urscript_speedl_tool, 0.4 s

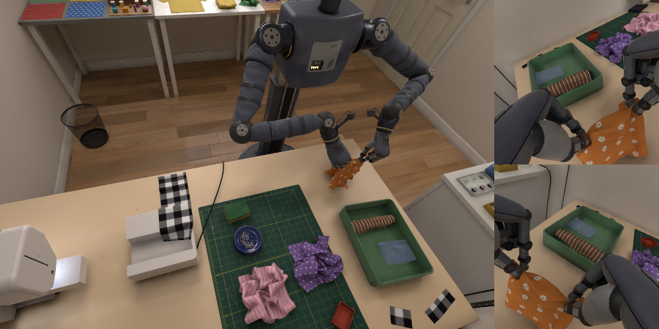R 455 791 596, 33 93 14, 39 0 -92, 0, tips 16 36 126, 17 51 125, 6 45 62, -10 43 56, -22 42 51. L 554 791 622, -35 94 -5, -12 0 99, 0, tips 17 -38 125, 17 -50 125, 6 -45 63, -10 -43 56, -22 -42 51. Base. Camera 1677, 6 81 58, 100 -8 0

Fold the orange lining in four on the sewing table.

speedl(in_tool([0.039, 0.006, -0.052, -0.01, 0.00, 0.02]), a=5) # right
rq_move(255) # right
set_thumb([0.000, 0.000, 0.000]) # right
set_index([0.000, 0.000, 0.000]) # right
set_middle([0.000, 0.000, 0.000]) # right
set_ring([0.000, 0.000, 0.000]) # right
set_little([0.000, 0.000, 0.000]) # right
speedl(in_tool([0.003, 0.000, -0.063, -0.02, 0.02, 0.01]), a=5) # left
rq_move(255) # left
set_thumb([0.000, 0.000, 0.000]) # left
set_index([0.000, 0.000, 0.000]) # left
set_middle([0.000, 0.000, 0.000]) # left
set_ring([0.000, 0.000, 0.000]) # left
set_little([0.000, 0.000, 0.000]) # left
set_base([0.000, 0.000, 0.000])
